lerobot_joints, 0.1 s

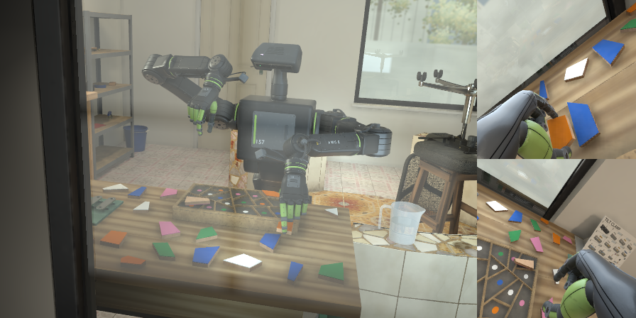R joints 140 45 -102 120 -86 92 -94, 405 -172 242, 0 0 -100, 96 -27 0, 22, tips 15 21 125, 15 72 126, 7 43 74, -10 41 66, -22 39 59. L joints 94 30 -91 84 60 -72 65, 625 137 55, 1 0 -100, -99 -11 -1, 31, tips 15 -15 124, 15 -79 125, 6 -44 68, -10 -40 61, -21 -39 55. Torso joints 320. Base. Camera 1759 273 559, -93 -23 -28, -25 97 5
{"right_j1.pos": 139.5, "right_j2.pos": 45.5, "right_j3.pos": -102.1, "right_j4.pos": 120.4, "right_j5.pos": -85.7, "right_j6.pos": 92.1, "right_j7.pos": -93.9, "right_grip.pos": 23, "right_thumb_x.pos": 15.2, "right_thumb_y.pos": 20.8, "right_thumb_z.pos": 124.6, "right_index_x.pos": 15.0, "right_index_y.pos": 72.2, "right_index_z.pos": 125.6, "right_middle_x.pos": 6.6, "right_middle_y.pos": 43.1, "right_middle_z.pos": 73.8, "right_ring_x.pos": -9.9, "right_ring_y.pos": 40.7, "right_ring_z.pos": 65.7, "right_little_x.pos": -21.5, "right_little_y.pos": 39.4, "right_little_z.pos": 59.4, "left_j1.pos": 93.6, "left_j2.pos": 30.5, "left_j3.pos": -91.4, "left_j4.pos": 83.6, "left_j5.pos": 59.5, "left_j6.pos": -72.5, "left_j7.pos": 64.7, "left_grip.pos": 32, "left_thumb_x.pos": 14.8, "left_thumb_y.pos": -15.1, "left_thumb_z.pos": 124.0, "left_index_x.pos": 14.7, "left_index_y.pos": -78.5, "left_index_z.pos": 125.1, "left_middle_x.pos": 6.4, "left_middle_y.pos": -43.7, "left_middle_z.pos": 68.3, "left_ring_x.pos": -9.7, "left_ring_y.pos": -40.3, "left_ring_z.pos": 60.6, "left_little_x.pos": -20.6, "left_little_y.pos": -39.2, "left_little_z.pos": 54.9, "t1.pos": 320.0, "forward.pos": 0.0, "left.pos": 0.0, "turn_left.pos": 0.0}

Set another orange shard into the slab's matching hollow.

{"right_j1.pos": 139.5, "right_j2.pos": 45.4, "right_j3.pos": -102.1, "right_j4.pos": 120.3, "right_j5.pos": -85.7, "right_j6.pos": 92.1, "right_j7.pos": -94.0, "right_grip.pos": 22, "right_thumb_x.pos": 15.3, "right_thumb_y.pos": 20.7, "right_thumb_z.pos": 124.6, "right_index_x.pos": 15.3, "right_index_y.pos": 72.1, "right_index_z.pos": 125.6, "right_middle_x.pos": 6.6, "right_middle_y.pos": 43.1, "right_middle_z.pos": 73.9, "right_ring_x.pos": -9.9, "right_ring_y.pos": 40.7, "right_ring_z.pos": 65.0, "right_little_x.pos": -21.0, "right_little_y.pos": 39.5, "right_little_z.pos": 58.6, "left_j1.pos": 98.6, "left_j2.pos": 28.9, "left_j3.pos": -91.3, "left_j4.pos": 91.9, "left_j5.pos": 61.4, "left_j6.pos": -83.8, "left_j7.pos": 77.3, "left_grip.pos": 17, "left_thumb_x.pos": 15.2, "left_thumb_y.pos": -27.7, "left_thumb_z.pos": 122.3, "left_index_x.pos": 15.8, "left_index_y.pos": -66.9, "left_index_z.pos": 123.5, "left_middle_x.pos": 6.4, "left_middle_y.pos": -43.7, "left_middle_z.pos": 66.2, "left_ring_x.pos": -9.9, "left_ring_y.pos": -40.5, "left_ring_z.pos": 59.4, "left_little_x.pos": -20.7, "left_little_y.pos": -39.2, "left_little_z.pos": 53.7, "t1.pos": 319.7, "forward.pos": -0.1, "left.pos": 0.1, "turn_left.pos": 0.0}
